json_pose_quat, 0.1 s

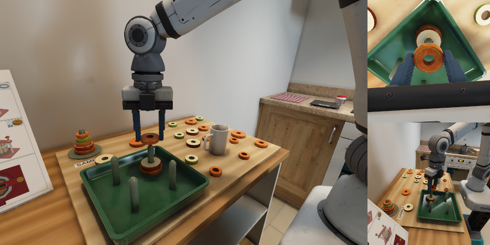R 474 292 120, -1 0 -100, -56 -83 0, 46. Base. Camera 120 501 306, 69 -63 -34, -66 -75 4
{"arm": {"position": [0.474, 0.292, 0.120], "rotation": [0.001, 0.956, -0.293, -0.003], "gripper": 0.046}, "base": [0.000, 0.000, 0.000]}

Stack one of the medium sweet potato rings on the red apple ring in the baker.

{"arm": {"position": [0.474, 0.291, 0.117], "gripper": 0.044}}
